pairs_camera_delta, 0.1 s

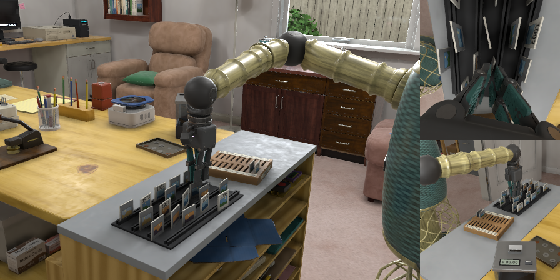R -32 95 1187, -3 95 32, -71 -25 66, 10. Camera 550, 3 -95 -32

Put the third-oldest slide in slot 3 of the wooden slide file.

position x=-1 y=+12 z=+5 rotation rx=+0.3 ry=+0.1 rz=-0.3
